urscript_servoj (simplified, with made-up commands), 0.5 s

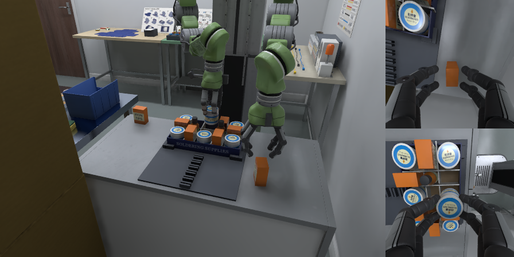R joints -30 -17 64 62 126 140 -24, 426 1 110, 0 0 -100, -100 0 0, 34, tips 19 -25 146, 18 25 146, -18 24 146, -18 -24 146. L joints 0 25 34 38 138 122 58, 622 193 97, -2 -1 -100, -17 98 0, 43, tips 19 30 147, 18 -29 146, -18 -30 147, -18 29 146. Torso joints 770. Base. Camera 1272 188 522, -83 -26 -50, -29 96 -1
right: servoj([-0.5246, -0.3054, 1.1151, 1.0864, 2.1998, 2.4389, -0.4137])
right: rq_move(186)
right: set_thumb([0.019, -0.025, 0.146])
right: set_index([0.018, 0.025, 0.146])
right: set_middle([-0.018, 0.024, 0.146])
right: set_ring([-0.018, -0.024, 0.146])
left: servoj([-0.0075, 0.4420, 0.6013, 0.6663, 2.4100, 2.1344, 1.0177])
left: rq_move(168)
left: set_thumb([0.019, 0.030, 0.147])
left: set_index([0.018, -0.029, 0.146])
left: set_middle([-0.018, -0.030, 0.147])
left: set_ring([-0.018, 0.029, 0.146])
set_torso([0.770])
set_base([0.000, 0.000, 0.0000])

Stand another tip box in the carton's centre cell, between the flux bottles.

right: servoj([-0.5219, -0.2996, 1.0857, 1.0978, 2.2246, 2.4100, -0.3931])
right: rq_move(216)
right: set_thumb([0.018, -0.014, 0.143])
right: set_index([0.018, 0.007, 0.141])
right: set_middle([-0.018, 0.007, 0.140])
right: set_ring([-0.018, -0.006, 0.140])
left: servoj([0.0105, 0.5236, 0.5066, 0.6339, 2.4593, 2.0369, 1.0758])
left: rq_move(167)
left: set_thumb([0.019, 0.030, 0.146])
left: set_index([0.018, -0.030, 0.146])
left: set_ring([-0.018, 0.030, 0.146])
set_base([0.000, 0.000, 0.0002])
